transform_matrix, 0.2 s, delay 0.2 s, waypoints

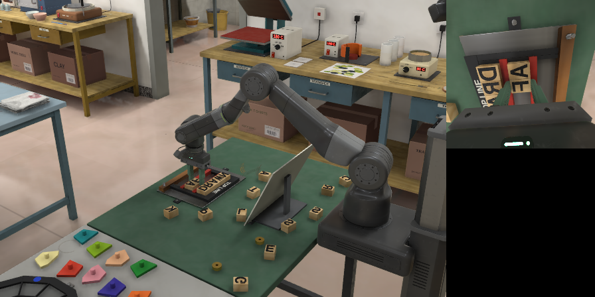R 714 61 38, 0 0 -100, 100 -1 0, 41. Base. Camera -433 1418 1024, 54 -72 -43, -81 -59 -2
matrix: 0.006 1.000 -0.002 0.714 1.000 -0.006 -0.003 0.061 -0.003 -0.002 -1.000 0.038; gripper: 0.041
base: 0.000 0.000 0.000

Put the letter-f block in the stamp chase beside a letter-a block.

matrix: 0.006 1.000 -0.008 0.715 1.000 -0.006 0.004 0.061 0.004 -0.008 -1.000 0.037; gripper: 0.049
